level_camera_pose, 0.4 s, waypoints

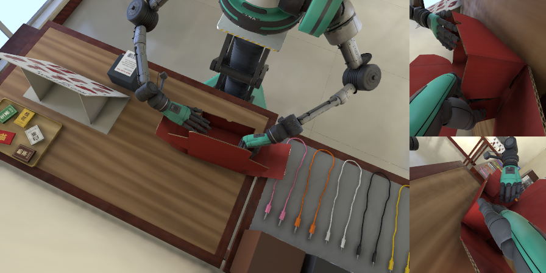R -50 939 394, 14 98 -13, 94 -17 -28, 28, tips 56 104 74, 26 141 100, 4 153 102, -17 145 97, -40 123 85. L 182 928 239, -26 71 -66, 94 3 -34, 0, tips 16 -39 124, 22 -52 126, 4 -52 124, -12 -52 122, -27 -50 109. Base. Camera 975, 3 94 34, 100 -3 0
R488735349514598487594483472028t500500500i500500500m500500500r500500500l500500500 L545732310474571434594503466000t500500500i500500500m500500500r500500500l500500500 B500500500

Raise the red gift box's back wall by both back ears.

R487736347514598488594483471030i501503495 L545733310474571435594503466000t507476490i496520490m500502499r500501500l501500500
